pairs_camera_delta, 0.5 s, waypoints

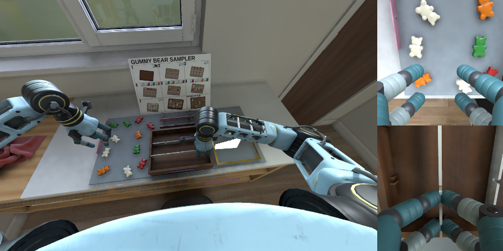R 56 109 567, 0 56 83, -12 -82 55, 0, tips 19 -5 130, 19 7 130, -19 7 130, -19 -5 130. L -344 57 487, 0 56 83, 99 -9 6, 35, tips 19 26 131, 19 -26 131, -19 -26 131, -19 26 131. Base. Camera 593, 0 -56 -83

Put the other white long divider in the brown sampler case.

R: position x=-1 y=-2 z=+6 thumb thumb_x=+0 thumb_y=+25 thumb_z=-16 index index_x=+0 index_y=-39 index_z=-33 middle middle_x=+0 middle_y=-38 middle_z=-31 ring ring_x=+0 ring_y=+38 ring_z=-32 | L: position x=+0 y=+0 z=+0 grip=+1 thumb thumb_x=+0 thumb_y=+0 thumb_z=+0 index index_x=+0 index_y=+0 index_z=-1 middle middle_x=+0 middle_y=+0 middle_z=-1 ring ring_x=+0 ring_y=+0 ring_z=-1 | base forward=+0 left=+0 turn_left=+0.0
